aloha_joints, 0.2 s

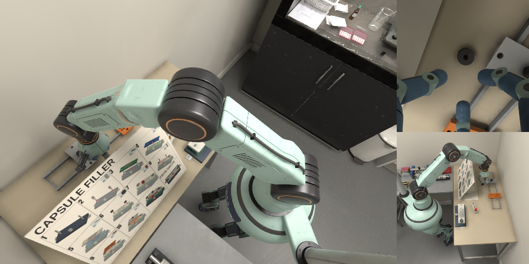R joints 22 43 81 3 51 25, 536 -226 78, -1 0 -100, 65 -76 0, 41, tips 0 -29 146, 25 14 146, -25 15 147. Torso joints 303. Base. Camera 335 93 812, -19 -45 -87, -98 17 13
[0.390, 0.755, 1.409, 0.044, 0.888, 0.442, 0.29, 0.000, -0.029, 0.146, 0.025, 0.014, 0.146, -0.025, 0.015, 0.147, 0.303, 0.000, 0.000, 0.000]

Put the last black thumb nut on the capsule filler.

[0.365, 0.812, 1.385, 0.049, 0.848, 0.408, 0.29, 0.000, -0.029, 0.146, 0.025, 0.014, 0.146, -0.025, 0.015, 0.147, 0.303, 0.000, 0.000, 0.000]
